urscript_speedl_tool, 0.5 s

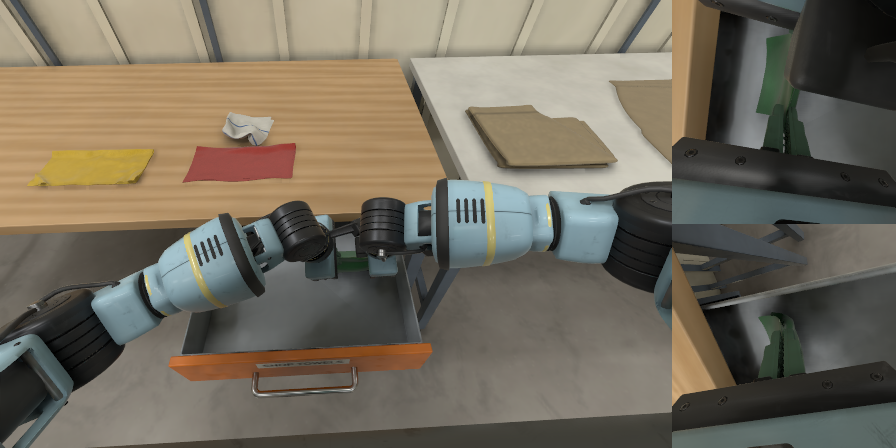R 89 546 360, 9 93 36, 6 35 -93, 3. L -1 546 356, 27 89 35, 6 35 -93, 4. Base. Head -3 50. Camera 1324, 0 77 64, 100 0 0

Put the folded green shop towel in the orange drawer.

speedl(in_tool([-0.003, 0.094, 0.020, 0.14, 0.00, 0.02]), a=5) # right
rq_move(255) # right
speedl(in_tool([-0.007, 0.092, 0.019, 0.14, -0.01, 0.05]), a=5) # left
rq_move(255) # left
set_base([0.000, 0.000, 0.000])
set_head([0.00, 0.00])
